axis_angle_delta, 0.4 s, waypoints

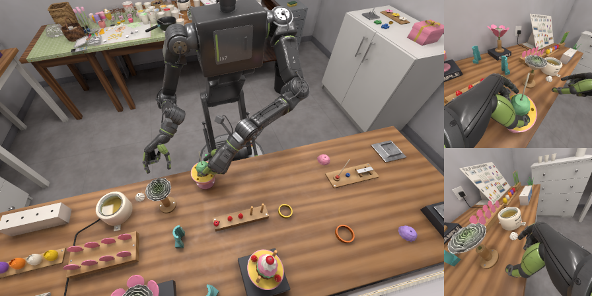R 433 -412 95, 70 -4 -71, -6 -100 0, 45, tips 15 6 124, 15 88 125, 6 44 74, -10 40 66, -22 39 60. L 489 -238 114, -33 -59 -73, -86 50 -1, 39, tips 15 -9 125, 15 -82 126, 7 -45 64, -10 -42 57, -22 -42 51. Base. Camera 968 -242 820, -61 11 -79, 24 97 -6

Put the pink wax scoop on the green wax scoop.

right position: -0.1 0.0 0.0; rotation: -0.98 -0.18 -0.01 0.1; gripper: 4.5; thumb: 0.0 0.0 0.0; index: 0.0 0.0 0.0; middle: 0.0 0.0 0.0; ring: 0.0 0.0 0.0; little: 0.0 0.0 0.0
left position: 0.0 0.0 0.1; rotation: 0.73 -0.45 0.52 0.9; gripper: 5.4; thumb: 0.0 0.9 0.0; index: 0.0 -1.2 0.0; middle: 0.0 0.1 1.0; ring: 0.0 0.1 0.5; little: 0.1 0.3 0.7
base: 0.0 0.0 0.0
